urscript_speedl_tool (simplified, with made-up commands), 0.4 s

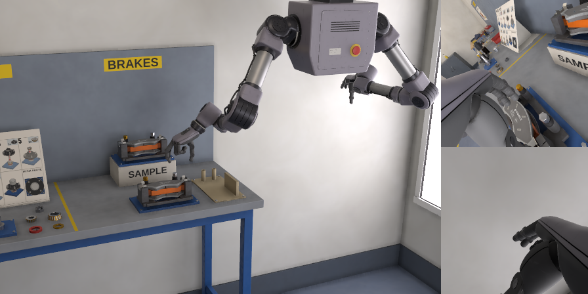R 620 605 2725, -6 90 43, -14 -43 89, 96, tips 15 -12 123, 26 105 124, 5 106 125, -16 106 122, -40 102 103. L -155 762 2197, -7 100 -1, 97 7 24, 73, tips 15 -2 124, 24 -90 126, 5 -91 126, -11 -40 66, -27 -38 60. Base. Camera 1783, 0 31 95, 100 -1 0

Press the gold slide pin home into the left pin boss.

right: speedl(in_tool([0.000, 0.000, 0.000, 0.00, 0.00, 0.00]), a=5)
right: rq_move(0)
right: set_thumb([0.000, 0.000, 0.000])
right: set_index([0.000, 0.000, 0.000])
right: set_middle([0.000, 0.000, 0.000])
right: set_ring([0.000, 0.000, 0.000])
right: set_little([0.000, 0.000, 0.000])
left: speedl(in_tool([-0.071, 0.032, -0.056, 0.00, 0.00, 0.00]), a=5)
left: rq_move(64)
left: set_thumb([0.000, -0.004, 0.001])
left: set_index([0.000, 0.000, 0.000])
left: set_middle([0.000, 0.003, -0.001])
left: set_ring([0.000, 0.000, 0.000])
left: set_little([0.000, 0.000, 0.000])
set_base([0.000, 0.000, 0.000])
